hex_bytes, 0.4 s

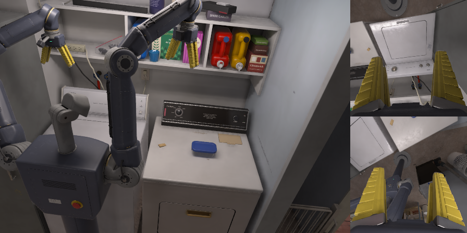R 60 381 998, -2 100 1, 81 2 -59, 103. L -562 510 1174, 0 100 0, -100 0 10, 110. Camera 2028, 5 55 83, 100 -8 0

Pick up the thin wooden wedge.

985862BA9A3E6F1780863800800800800800800002
